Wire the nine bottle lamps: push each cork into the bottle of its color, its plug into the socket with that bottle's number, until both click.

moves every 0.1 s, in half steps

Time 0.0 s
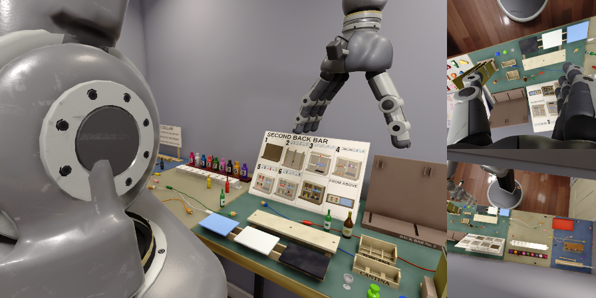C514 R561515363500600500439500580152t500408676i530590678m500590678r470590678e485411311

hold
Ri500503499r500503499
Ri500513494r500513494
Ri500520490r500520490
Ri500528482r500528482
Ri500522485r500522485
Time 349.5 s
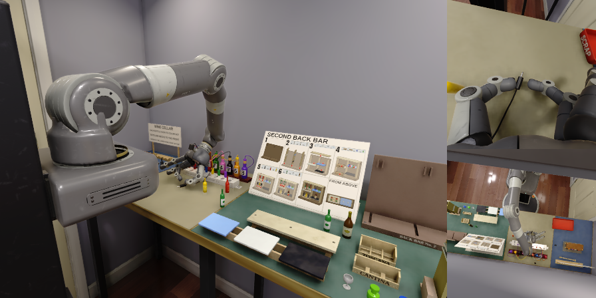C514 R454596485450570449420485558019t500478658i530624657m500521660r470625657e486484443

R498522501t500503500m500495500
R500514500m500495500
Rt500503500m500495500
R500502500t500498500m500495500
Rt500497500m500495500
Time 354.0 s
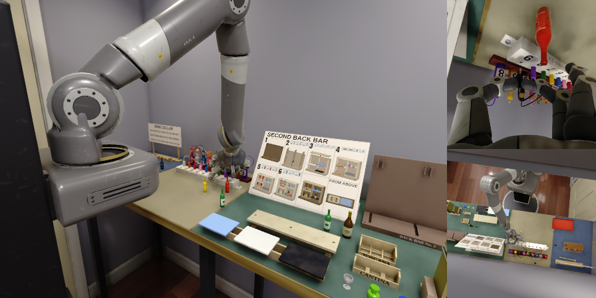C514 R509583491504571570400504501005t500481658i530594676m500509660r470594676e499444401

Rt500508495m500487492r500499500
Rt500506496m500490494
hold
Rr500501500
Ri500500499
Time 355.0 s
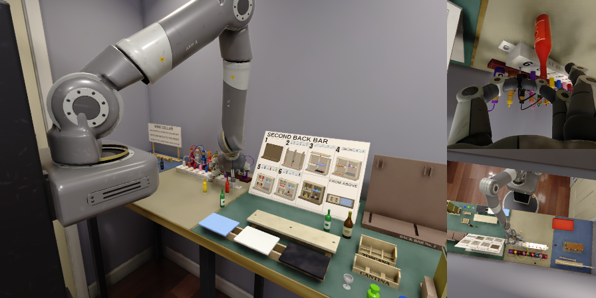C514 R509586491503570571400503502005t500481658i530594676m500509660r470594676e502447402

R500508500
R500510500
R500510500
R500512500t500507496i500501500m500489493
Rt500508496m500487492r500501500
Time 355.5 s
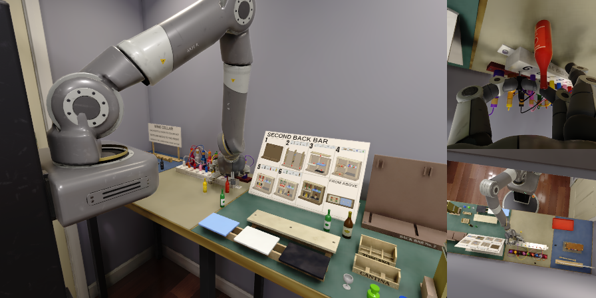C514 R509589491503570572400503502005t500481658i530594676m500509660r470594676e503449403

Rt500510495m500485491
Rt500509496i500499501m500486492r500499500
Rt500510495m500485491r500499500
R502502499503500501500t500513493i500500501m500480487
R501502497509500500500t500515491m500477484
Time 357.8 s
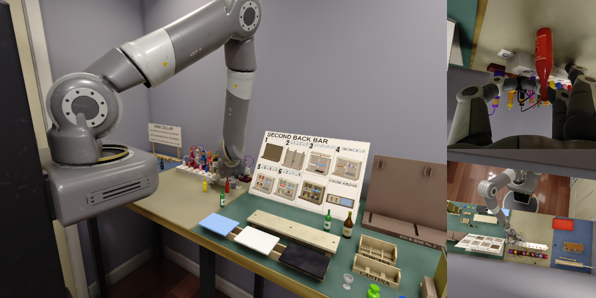C514 R509590491503565576400503502006t500480659i530594676m500510661r470595676e506453402

Rt500495500i500509496m500509500r500508496
Rt500499500i500517491r500517491
Rt500502499i500517491r500520488
Ri500516490r500519487
Ri500514489m500500499r500513490
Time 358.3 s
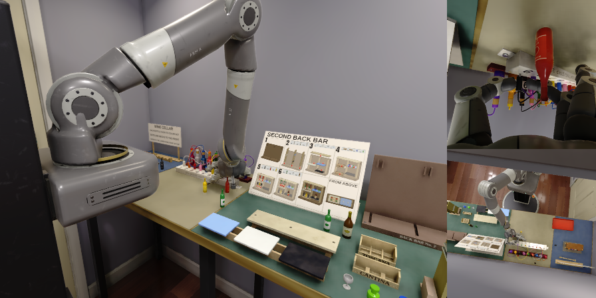C514 R509590491503565576400503502017t500478658i530612667m500518661r470614666e506453402

Ri500511491r500510492
R501500502496500500500i500508493
R502498504490500503500i500505496
R502494508487500505500
R503492510482500505500r500501499
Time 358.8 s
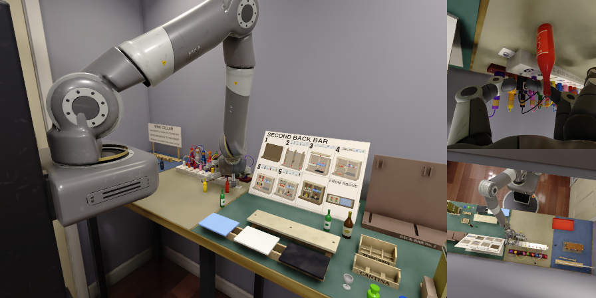C514 R509589492502569572400501502015t500479658i530625657m500518660r470624658e504451402

R501492511480500505500
R502494508486500503500
R502496504494500501500
hold
hold
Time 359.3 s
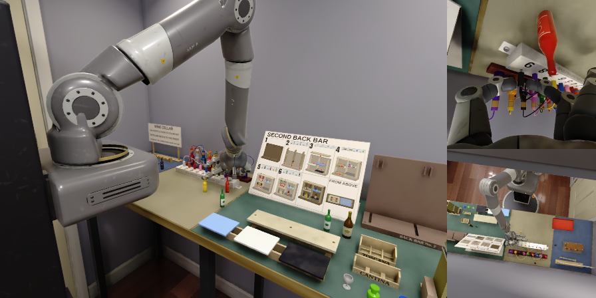C514 R510588493500576565400499502015t500479658i530625657m500518660r470624657e502448402

hold
Rt500505500m500495500
hold
Rt500505500
Rt500499500m500499500
Rt500504497i500497502m500491495r500497503
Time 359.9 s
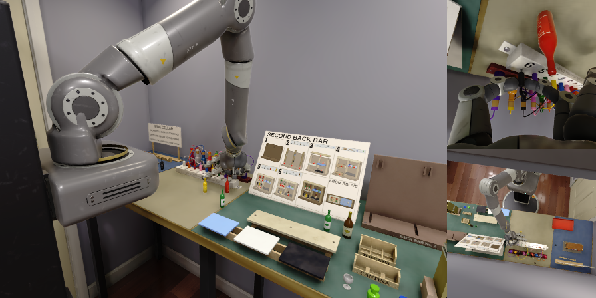C514 R510588493500576565400499502010t500482658i530625657m500515660r470624657e502448402

Rt500510493i500494505m500482488r500493506
Rt500515490i500493506m500477484
Rt500514492i500492506m500478486r500492506
Rt500514492i500492506r500492506
Ri500492506r500492506
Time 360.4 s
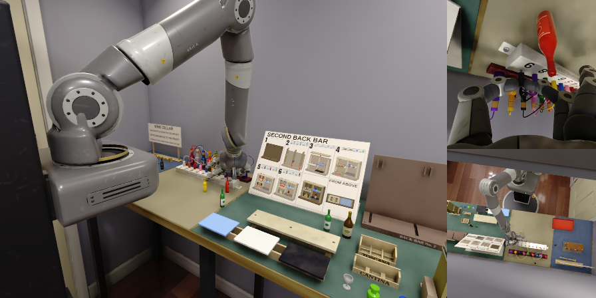C514 R510588493500576565400499502006t500484657i530614666m500513659r470614666e502448402

R501502497i500492505m500477486r500492505
R501510497i500492505r500492505
R499516498i500492505r500492505
R499520498i500492505r500492505
R499524498i500492504r500493504
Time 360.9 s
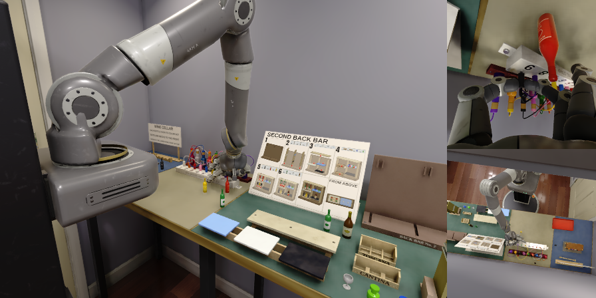C514 R510589493501576565400500501006t500484656i530602673m500513659r470602673e502449403

R499528498
R499530498
R498522496i500496502r500498501
hold
hold
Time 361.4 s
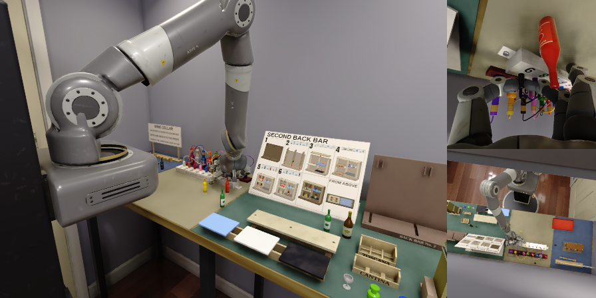C514 R510591493501576565400500501006t500484656i530595676m500513658r470598675e503450404

R498516496t500507497i500500499m500487494
R498510496t500500501i500502499m500499500r500501500
Rt500498500m500501500
R499510498t500497500m500502500
R499508498t500497500m500503500
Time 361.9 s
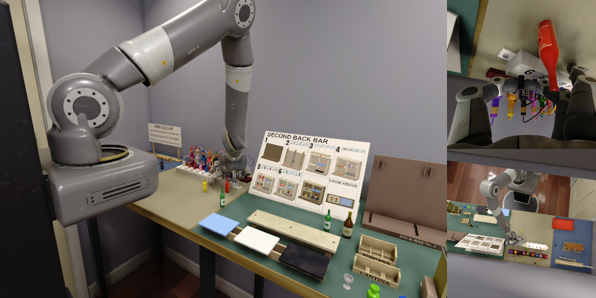C514 R510592493500576565400499502010t500481656i530597675m500515658r470599675e503450404

Rm500502500
Rt500498500
Ri500510494m500502501r500509494
Rt500499501i500517490m500502501r500516490
Ri500519488m500503501r500515490
R500496500t500496502i500518488m500505501r500513491
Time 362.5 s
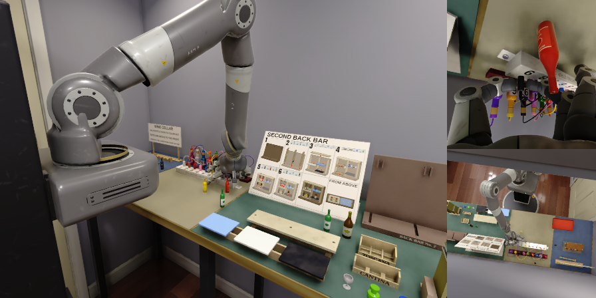C514 R510592493500576565400499502016t500479656i530611667m500518659r470613667e503451404

R499480498t500488502i500512491m500513501r500506495
R498460496t500485502i500508494m500514501r500507494
R493434495500502500500i500503497m500511500
R484416495500504500500t500493501i500504497r500505495
R462416499502508499500r500504496
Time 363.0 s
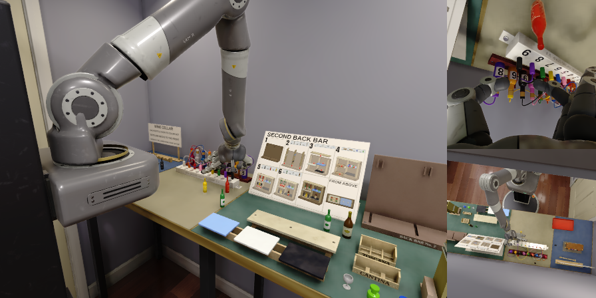C514 R508578492502576565400499503044t500465659i530622659m500533660r470616664e497440397

R441426503503512501500t500499500
R427438506503514501500t500500499i500501499r500505496
R420450506504516498500
R420456506504518498500
R423458507504518498500r500505496
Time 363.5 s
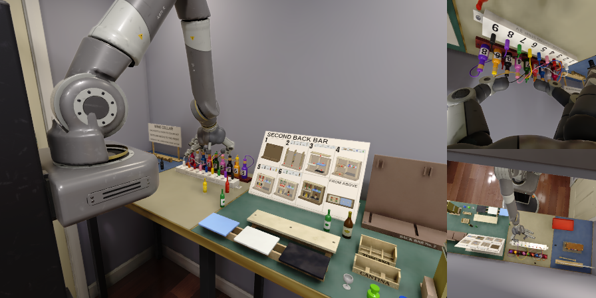C514 R488561493511574566402499518046t500465658i530625657m500533660r470620662e469423402

R427462506504516498500r500505496
R433464505504514498500r500504496
R436466506502514499500
R436466506502514499500r500503497
R438466506502514499500r500503497
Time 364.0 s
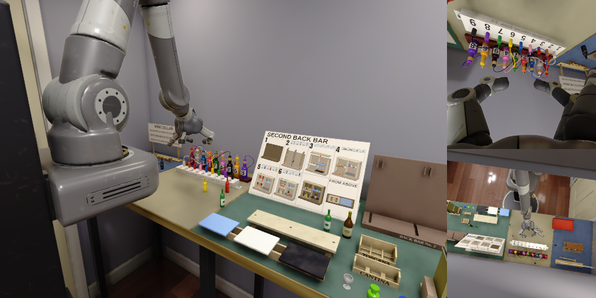C514 R470551495522572566405499531046t500465658i530625657m500533660r470621660e445416400

R442470505502512499500
R453476504502510499500
R468484503502508499500
R485492501r500503497
hold
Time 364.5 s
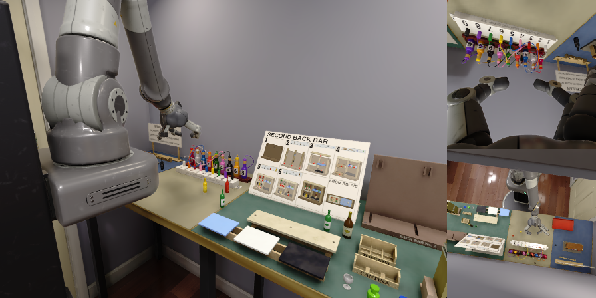C514 R459545495528570565408500539046t500465658i530625657m500534660r470620661e435413396

hold
Rr500503497
hold
Rr500503497
Rr500506494
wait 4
Rr500506495
Rr500503497
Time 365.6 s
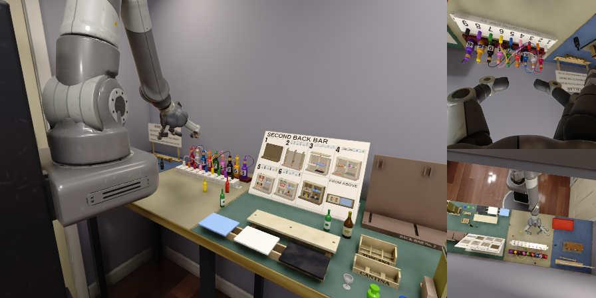C514 R459545495527571565408499539046t500465658i530625657m500534660r470621661e435413397

Rr500503497
Rr500503497
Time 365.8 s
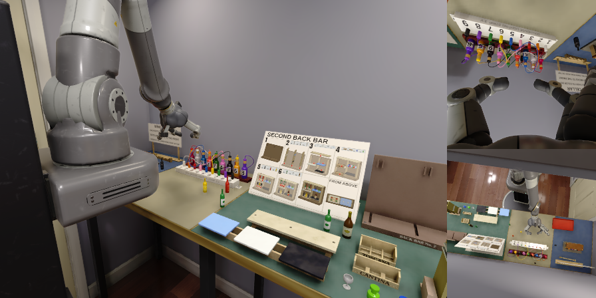C514 R459545495527571565408499539046t500465658i530625657m500534660r470622659e435413397

done
